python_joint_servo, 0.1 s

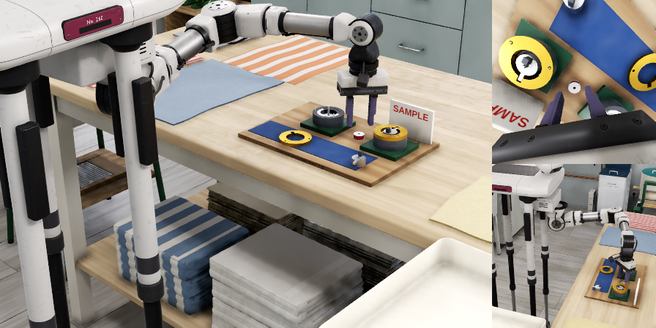R joints -10 101 88 90 80 93 56, 689 -318 60, 0 1 -100, -69 73 0, 40. Torso joints 626. Base. Camera -890 -1227 834, 70 56 -44, 62 -79 -1
arm.servo_j([-0.180, 1.754, 1.533, 1.577, 1.393, 1.615, 0.979])
arm.gripper.move(0.040)
torso.move(0.626)
base.move(0.000, 0.000, 0.000)

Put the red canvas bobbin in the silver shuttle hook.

arm.servo_j([-0.183, 1.745, 1.541, 1.582, 1.402, 1.606, 0.978])
arm.gripper.move(0.037)
